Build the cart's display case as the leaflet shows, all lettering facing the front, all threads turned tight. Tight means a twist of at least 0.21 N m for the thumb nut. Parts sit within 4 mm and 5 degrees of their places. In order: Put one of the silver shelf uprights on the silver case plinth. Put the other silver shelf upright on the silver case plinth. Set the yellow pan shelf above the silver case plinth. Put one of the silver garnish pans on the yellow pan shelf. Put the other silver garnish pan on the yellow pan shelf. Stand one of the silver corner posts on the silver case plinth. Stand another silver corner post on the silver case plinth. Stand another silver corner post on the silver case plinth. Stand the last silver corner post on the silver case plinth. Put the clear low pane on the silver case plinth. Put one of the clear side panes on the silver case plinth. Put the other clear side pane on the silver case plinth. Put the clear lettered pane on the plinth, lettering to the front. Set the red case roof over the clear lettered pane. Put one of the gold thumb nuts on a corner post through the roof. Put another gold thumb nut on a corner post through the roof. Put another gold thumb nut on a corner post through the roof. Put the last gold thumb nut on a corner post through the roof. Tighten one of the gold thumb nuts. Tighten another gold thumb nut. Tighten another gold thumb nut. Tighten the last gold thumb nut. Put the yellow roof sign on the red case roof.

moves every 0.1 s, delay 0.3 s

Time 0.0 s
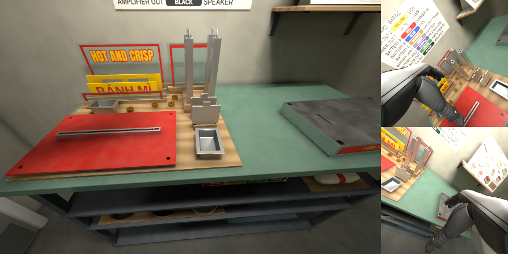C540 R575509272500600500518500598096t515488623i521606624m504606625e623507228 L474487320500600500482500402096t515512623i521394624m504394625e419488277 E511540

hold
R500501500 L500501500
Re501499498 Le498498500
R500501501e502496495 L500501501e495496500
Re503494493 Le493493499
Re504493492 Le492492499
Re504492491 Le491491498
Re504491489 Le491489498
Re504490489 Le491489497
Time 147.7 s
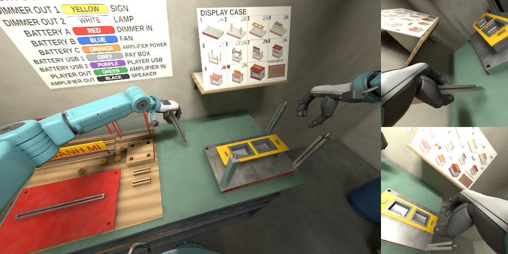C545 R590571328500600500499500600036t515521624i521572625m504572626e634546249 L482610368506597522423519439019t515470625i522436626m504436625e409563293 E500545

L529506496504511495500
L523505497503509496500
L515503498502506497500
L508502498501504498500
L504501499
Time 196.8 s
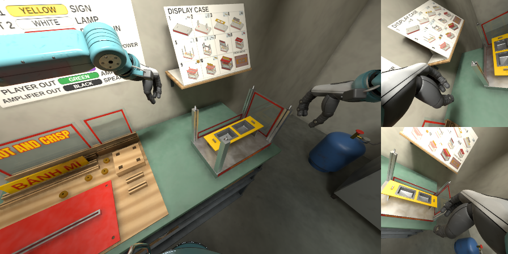C545 R590571328500600500499500600036t515521624i521572625m504572626e634546249 L468570353504600506476506403018t515470624i521437626m504437625e398525287 E500545

L470512512498491500500
L460517516498488500500
L457518517498487501500
L455519517498487501500e490506493
L455519517499486501500
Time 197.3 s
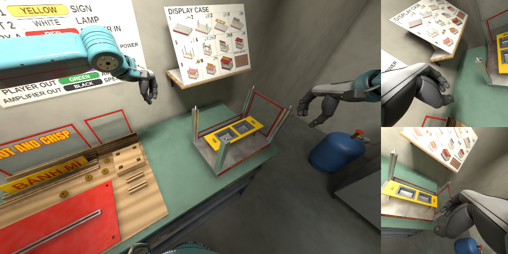C545 R590571328500600500499500600036t515521624i521572625m504572626e634546250 L462572356504600504482505402018t515470624i521437626m504437625e396527286 E500545

L454519516499486500500
L454519516498486500500
L454519515499486501500
L455519514499486501500
L454520514499486501500e499507500
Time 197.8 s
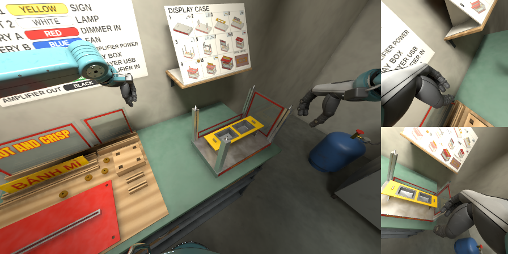C545 R590570328500600500499500600036t515521624i521572625m504572626e634546250 L438581364503600502507502400018t515470624i521437626m504437625e391531282 E500545

L453520513499486501500e500505500
L454519512500486501500
L456519511500486501500
L462516510501488501500
L470513507501491501500
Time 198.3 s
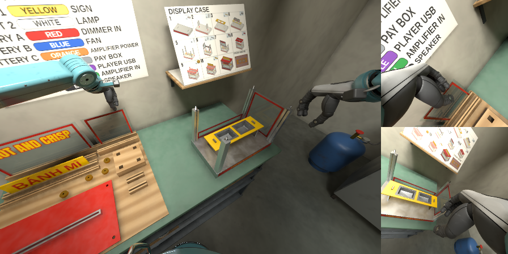C545 R590571328500600500499500600036t515521624i521572625m504572626e634546249 L413593372501600500533499405018t515470624i521437626m504437625e389536282 E500545

L483507504500495501500
hold
hold
hold
hold
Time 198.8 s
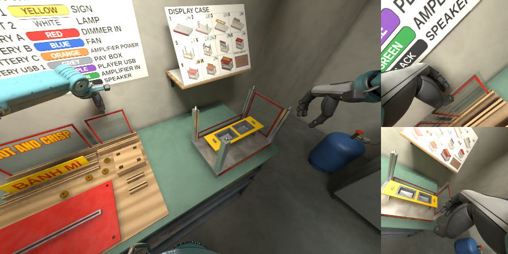C545 R590571328500600500499500600036t515521624i521572625m504572626e634546249 L395601376500600500550499413018t515470624i521437626m504437625e391541284 E500545

L500512500t500498500i500501500
L500525501t500494499i500504499m500502499
L500531501t500499500i500501500m500501500
L500529500501500501500m500501500
L501528500t500502500
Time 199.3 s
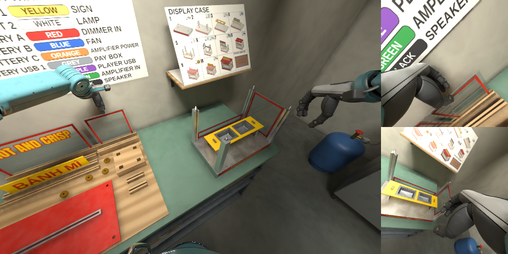C545 R590571328500600500499500600036t515521624i521572625m504572626e634546250 L395602376500600500550500413018t515470624i521437626m504437625e391542284 E500545

L501525500e505509504
L500515500
hold
hold
Lt500498500i500503500m500503500
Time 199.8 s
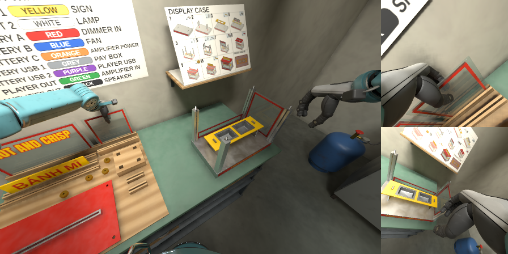C545 R590571328500600500499500600036t515521624i521572625m504572626e634546250 L395617376499600500550501413015t515468624i521438625m504438625e393548286 E500545

Lt500496500i500505500m500505500
Li500506500m500505500
Lt500496500i500506500m500505500
Lt500496500i500506500m500505500
Li500506500m500505500
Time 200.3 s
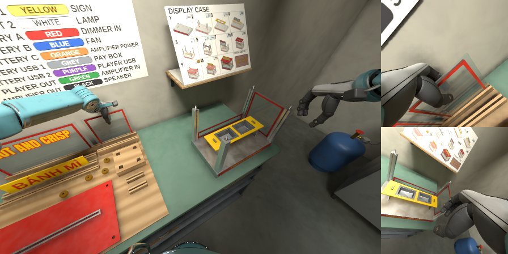C545 R590570328500600500499500600036t515521624i521572625m504572626e634546250 L395618376499600500550501413012t515467624i521440626m504440625e393548286 E500545

Lt500496501m500505500
Lt500497499i500503498m500501499
L500501500t501491497i499506497m500502498
Lt502485493i499510495m500503497
Lt502485494m500504498
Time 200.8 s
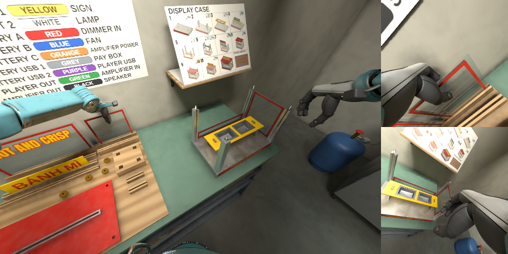C545 R590570328500600500499500600036t515521624i521572625m504572626e634546250 L395618376499600500550501413001t515463625i521447626m504447626e393548286 E500545

Lt501485495i499511496m500505498
hold
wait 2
L500487500
L500473500
L502465500500502499500
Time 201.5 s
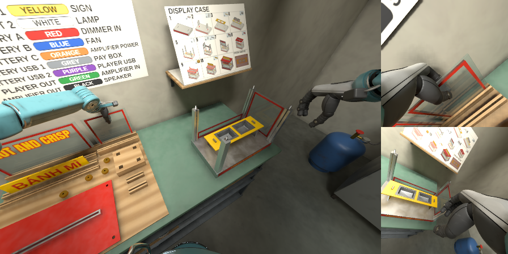C545 R590570328500600500499500600036t515521624i521572625m504572626e634546250 L395618376499600500550501413000t515462624i520448626m504447625e393548286 E500545

L506465499500504500500
L517466498500510500500
L527468497500516500500e495483496
L535470496500518500500
L541472496500518500500
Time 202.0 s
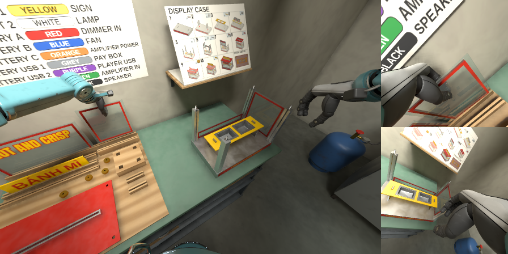C545 R590570328500600500499500600036t515521624i521572625m504572626e634546250 L397604376499600501546501411000t515462624i520448626m504447625e391543284 E500545

L544473495500519500500
L547473494500519499500
L548474493500518499500
L549475492499518500500e510487507
L549475492499517500500e512486508
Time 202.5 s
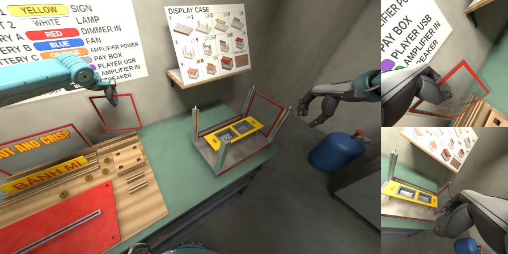C545 R590571328500600500499500600036t515521624i521572625m504572626e634546249 L417589374499600501514501401000t515462624i520448626m504447625e390536282 E500545

L549476491500517500500e513488508
L549477491500517499500e514489508
L549477490500517499500
L550477490500517500500
L550477489500517500500
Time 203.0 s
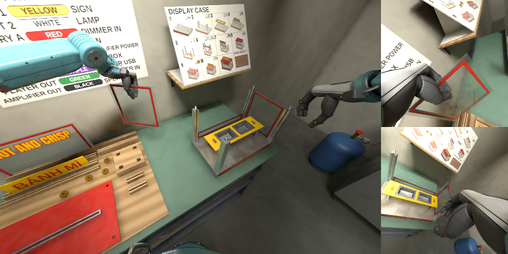C545 R590571328500600500499500600036t515521624i521572625m504572626e634546249 L443576370500600501481501402000t515462624i520448626m504447625e395530286 E500545

L549477488500516500500
L549478488500516500500
L549478487500516500500e528489511
L549479486500516500500e528489509
L549479486500516499500e530491509
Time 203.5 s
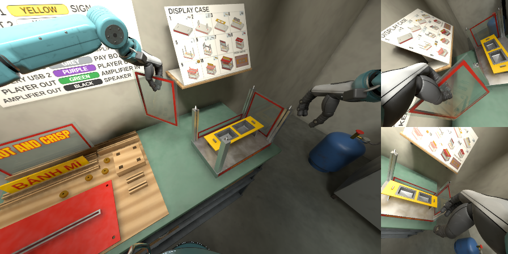C545 R590571328500600500499500600036t515521624i521572625m504572626e634546250 L470564364500600501452501412000t515462624i520448626m504447625e405526292 E500545

L549479486499516499500e533492508
L547481486499515499500e534493507
L545482486498514499500
L540484486498513499500
L534487488498511498500
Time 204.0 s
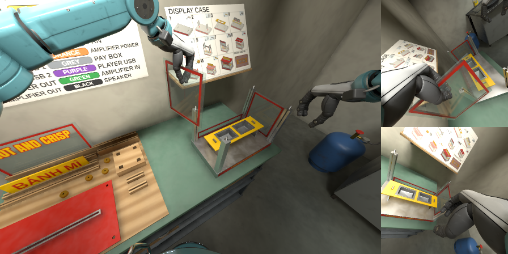C545 R590571328500600500499500600036t515521624i521572625m504572626e634546250 L497553357501600500428500430000t515462624i520448626m504447625e421521297 E500545

L526490491499508498500
L520493493499506499500
L513495495499504499500
L508496497499503499500
L504498499
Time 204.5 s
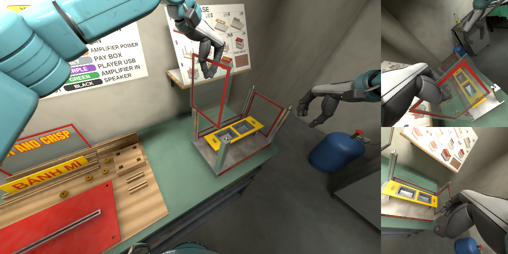C545 R590571328500600500499500600036t515521624i521572625m504572626e634546250 L515546351503600497416501446000t515462624i520448626m504447625e437519299 E500545

hold
hold
hold
hold
L500500500
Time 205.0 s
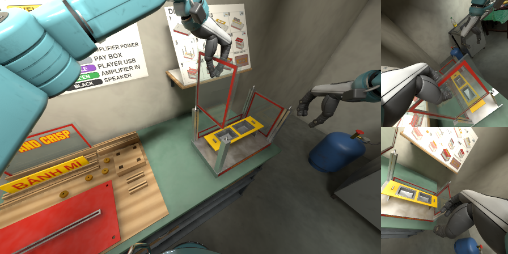C545 R590571328500600500499500600036t515521624i521572625m504572626e634546249 L518545350503600495414501449000t515462624i520448626m504447625e442519299 E500545

L500501500
L501503500
L501504500
L502506501
L502508501
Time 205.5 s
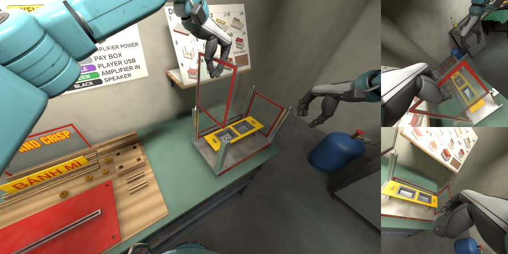C545 R590571328500600500499500600036t515521624i521572625m504572626e634546249 L519546350503600495414501449000t515462624i520448626m504447625e441519299 E500545

L501509500
L500509500
L500506500
hold
hold
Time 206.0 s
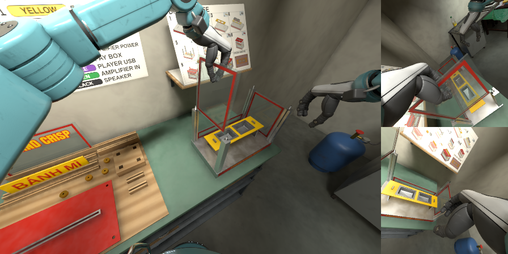C545 R590571328500600500499500600036t515521624i521572625m504572626e634546249 L519550350503600495414501449000t515462624i520448626m504447625e441521300 E500545

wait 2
L501500500
L501501499
L501501499
L501501499500499500500e499497499
L501502500t501485494m501504498e500496499
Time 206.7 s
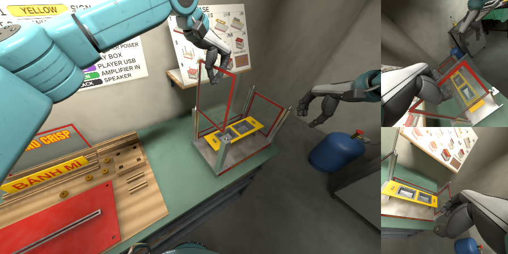C545 R590571328500600500499500600036t515521624i521572625m504572626e634546249 L520551350503600495414501449000t515462624i520448626m504447625e441522300 E500545

L500504500
L499505502
L497505504
L498503503
hold
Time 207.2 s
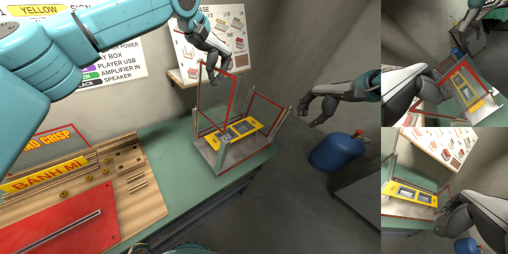C545 R590570328500600500499500600036t515521624i521572625m504572626e634546250 L520552350504600495414501448000t515461624i520448626m504447625e441521300 E500545

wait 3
L500500500
L500500501500499500500
hold
L500500501500499500500
L500502501
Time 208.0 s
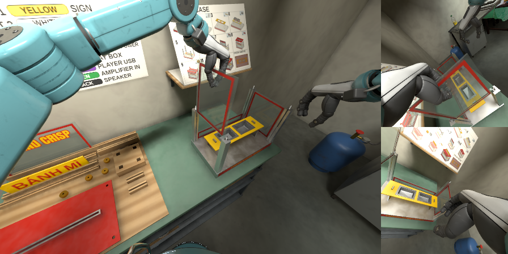C545 R590570328500600500499500600036t515521624i521572625m504572626e634546249 L519554351504600495414501448000t515461624i520448626m504447625e440523300 E500545

L500505500
L500506499
L500505499
L500503500
hold
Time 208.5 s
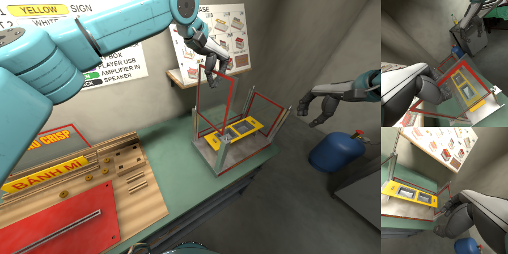C545 R590570328500600500499500600036t515521624i521572625m504572626e634546250 L519555352504600495415501447000t515461624i520448626m504447625e440523301 E500545

hold
hold
hold
L500513498501500500500
L500527497
L500534497502500500500
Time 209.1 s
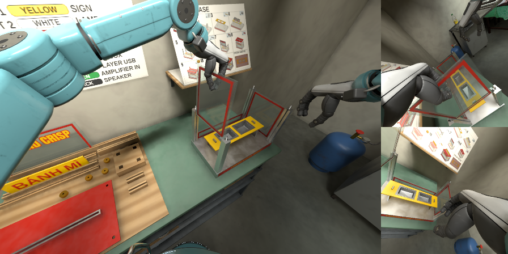C545 R590570328500600500499500600036t515521624i521572625m504572626e634546250 L519557351504600495415501447000t515461624i520448626m504447625e440524301 E500545

L500534498
L500535497502500500500
L500535497e493513501
L499536497502500500500
L499535498
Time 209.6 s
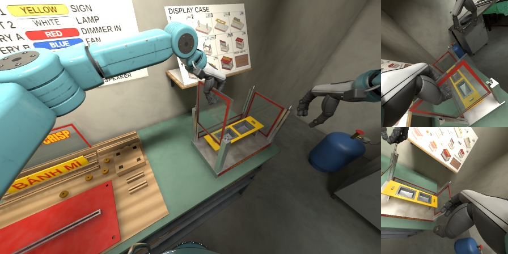C545 R590570328500600500499500600036t515521624i521572625m504572626e634546250 L519572350504600498415502447000t515461624i520448626m504447625e436531302 E500545

L500535497502500500500
L500535497
L500535498502500500500
L500534498502500500500e501513500
L500532497502500500500
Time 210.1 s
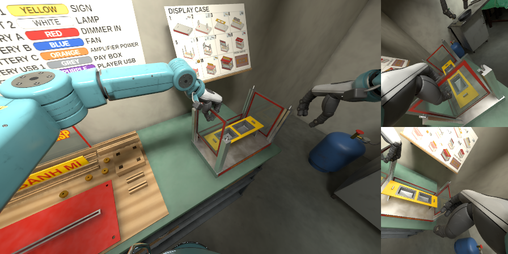C545 R590570328500600500499500600036t515521624i521572625m504572626e634546250 L519591349504600502415504447000t515461624i520448626m504447625e433539302 E500545

L500528497t501488496i500508497m500503499
L500517498501500500500t500496499i500503499m500501500
Lt500501500i500499500m500499500
Lt500501500m500499500
Lt500502500i500498500m500498500
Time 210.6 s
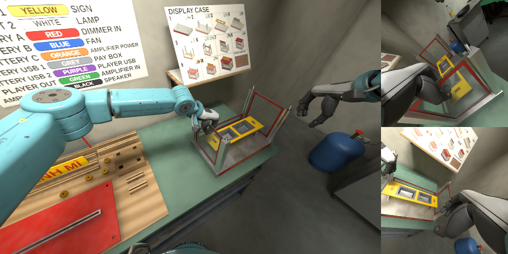C545 R590571328500600500499500600036t515521624i521572625m504572626e634546250 L519609348504600504415505447000t515461624i521448626m504446626e433547302 E500545

Lt500502500i500498500m500497500
Lt500506500i499492500m500494500
Li500493500
Lt501503500
Lt501500500
L500497500
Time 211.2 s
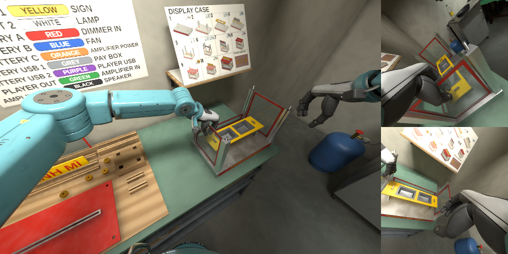C545 R590571328500600500499500600036t515521624i521572625m504572626e634546249 L519609348504600505415506447007t514465624i520444626m504443626e433548302 E500545

L499484499
L499469499
L499460498
L496458498500499500500t500502500i501498499m500497499e493474499
L483463500499494500500
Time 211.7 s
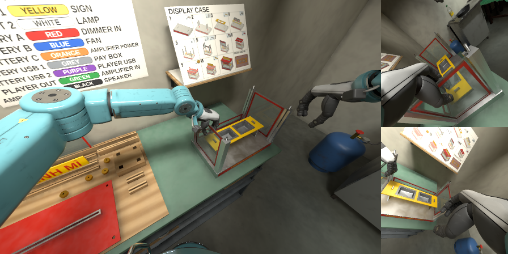C545 R590571328500600500499500600036t515521624i521572625m504572626e634546249 L519606348504600505415506447014t515468624i521438626m504439626e432547302 E500545

L468471502497490500500m500498500
L455481504497487500500i500499500
L449490505497487500500
L446496505497487500500
L446499505497487500500e462495484
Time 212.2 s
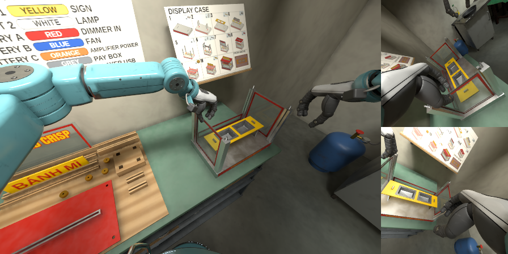C545 R590571328500600500499500600036t515521624i521572625m504572626e634546250 L512586347503600504420505441018t515469624i521437625m504437625e425535301 E500545

L446500504498488501500
L446501503498489501500
L445503503498488501500
L446504503498488500500
L446504502498488500500e471500477
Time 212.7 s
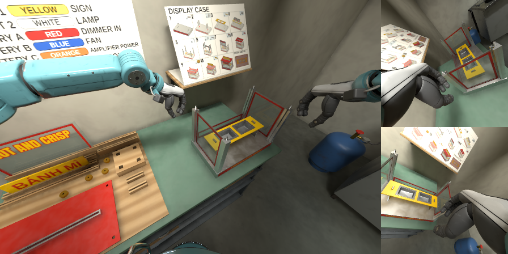C545 R590571328500600500499500600036t515521624i521572625m504572626e634546249 L484583349503600500436502423018t515469624i521436625m504437626e404533293 E500545

L446503502499488501500
L446503501499488501500
L446504501499489501500
L446504501499489501500
L446505500499488500500
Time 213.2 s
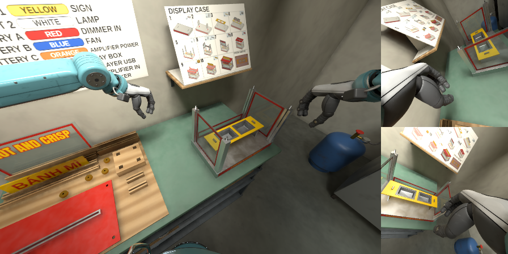C545 R590570328500600500499500600036t515521624i521572625m504572626e634546249 L455585350503600498455500411018t515469624i521436625m504437626e388534280 E500545

L445505499499488500500e483502476
L446504499499488501500e486500478
L446503499500488501500e487502478
L446505498500488501500e488505478
L446505497500488501500e490504481
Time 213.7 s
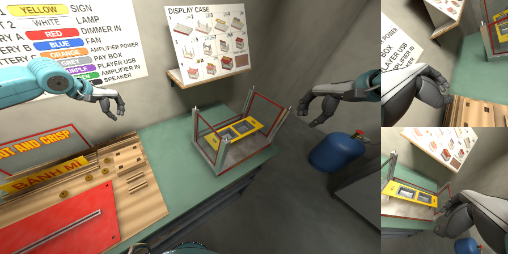C545 R590571328500600500499500600036t515521624i521572625m504572626e634546249 L425588350504600497475498403018t515469624i521436625m504437626e377537267 E500545

L446505497500488501500
L446505497500488501500
L446505496500487501500
L446505495500487501500
L446505495501488501500
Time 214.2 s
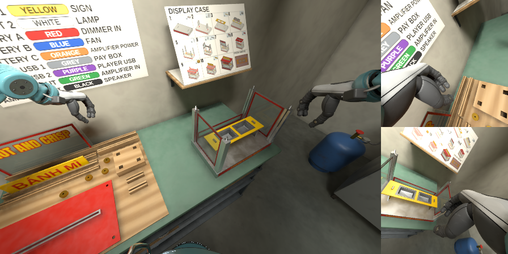C545 R590570328500600500499500600036t515521624i521572625m504572626e634546250 L396590348503600497497497400018t515469624i521436625m504437626e371538256 E500545

L447506494501488501500
L447507493500487501500
L447507493500487501500
L447508492501487501500
L448510491501487502500e499499501
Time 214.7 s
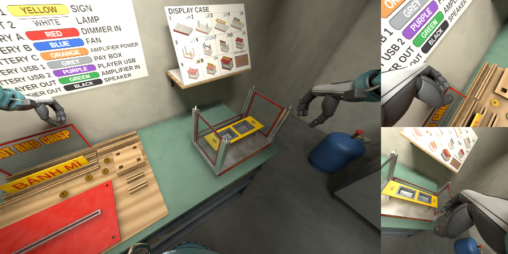C545 R590570328500600500499500600036t515521624i521572625m504572626e634546250 L367593345503600499520498402018t515469624i521436625m504437626e369541250 E500545

L450512490501488502500
L457510491501489502500
L467510492500491501500
L482505496500495501500
L494502499
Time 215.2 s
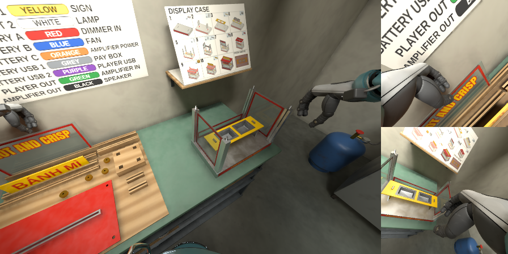C545 R590570328500600500499500600036t515521624i521572625m504572626e634546250 L339597340501600500543500410018t515469624i521436625m504437626e369541249 E500545

L499500500
hold
hold
L500512501t500499500m500501500
L499525502500500501500t500495499i500502499m500502499
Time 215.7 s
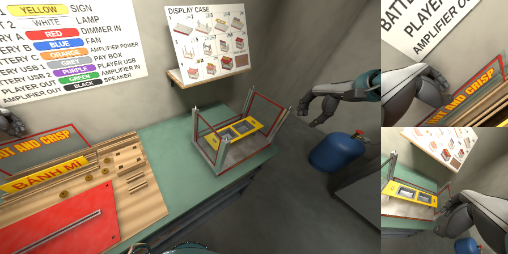C545 R590570328500600500499500600036t515521624i521572625m504572626e634546250 L330600338500600500550500413018t515469624i521436625m504437626e369542251 E500545

L499530501t500499500i500501500m500501500
L500529501t500497500i500501500m500501500
L500528500t501493498i500504499m500503499
L500525500t500501500i500500501m499500500
L500515500i500500501m500499500
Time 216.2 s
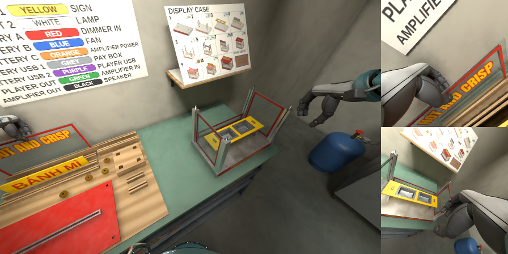C545 R590570328500600500499500600036t515521624i521572625m504572626e634546249 L329610338499600500550500413014t515467624i521437625m504438625e370545253 E500545

hold
hold
Lt500499501i500504500m500503500
L500500500t500497501i500506500m500505500
Lt500496500i500506499
